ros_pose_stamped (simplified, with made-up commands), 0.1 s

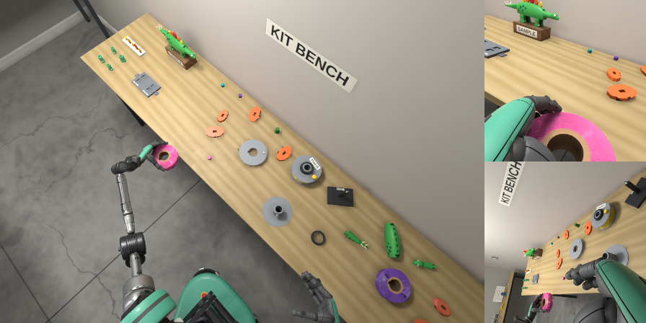R 464 -77 388, -28 96 4, 86 26 -43, 96, tips 15 -12 123, 21 106 124, 4 106 125, -13 107 122, -28 104 102. L 471 716 66, 51 -49 -71, -69 -72 0, 96, tips 16 24 117, 21 -114 119, 4 -114 120, -13 -112 119, -28 -108 100. Base. Camera 412 102 1228, 24 26 -93, 71 -71 -1
right_pose: {position: {x: 0.4635, y: -0.0773, z: 0.3877}, orientation: {x: -0.530, y: -0.447, z: -0.294, w: 0.657}}
right_gripper: {position: 0.0960}
right_thumb: {thumb_x: 0.0150, thumb_y: -0.0120, thumb_z: 0.1231}
right_index: {index_x: 0.0211, index_y: 0.1056, index_z: 0.1242}
right_middle: {middle_x: 0.0040, middle_y: 0.1063, middle_z: 0.1253}
right_ring: {ring_x: -0.0125, ring_y: 0.1067, ring_z: 0.1216}
right_little: {little_x: -0.0281, little_y: 0.1044, little_z: 0.1022}
left_pose: {position: {x: 0.4706, y: 0.7160, z: 0.0663}, orientation: {x: 0.858, y: -0.345, z: 0.354, w: 0.142}}
left_gripper: {position: 0.0960}
left_thumb: {thumb_x: 0.0159, thumb_y: 0.0240, thumb_z: 0.1170}
left_index: {index_x: 0.0210, index_y: -0.1138, index_z: 0.1193}
left_middle: {middle_x: 0.0040, middle_y: -0.1143, middle_z: 0.1203}
left_ring: {ring_x: -0.0128, ring_y: -0.1121, ring_z: 0.1192}
left_little: {little_x: -0.0284, little_y: -0.1077, little_z: 0.1001}
base: {forward: 0.0000, left: 0.0000, turn_left: 0.000}

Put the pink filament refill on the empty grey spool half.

right_pose: {position: {x: 0.4632, y: -0.0776, z: 0.3878}, orientation: {x: -0.530, y: -0.447, z: -0.295, w: 0.657}}
left_pose: {position: {x: 0.4792, y: 0.6895, z: 0.0919}, orientation: {x: 0.861, y: -0.338, z: 0.355, w: 0.139}}
left_thumb: {thumb_x: 0.0128, thumb_y: -0.0001, thumb_z: 0.1240}
left_index: {index_x: 0.0180, index_y: -0.0929, index_z: 0.1253}
left_middle: {middle_x: 0.0060, middle_y: -0.1023, middle_z: 0.1223}
left_ring: {ring_x: -0.0108, ring_y: -0.0971, ring_z: 0.1232}
left_little: {little_x: -0.0284, little_y: -0.1080, little_z: 0.0999}
base: {forward: 0.0000, left: 0.0001, turn_left: 0.000}
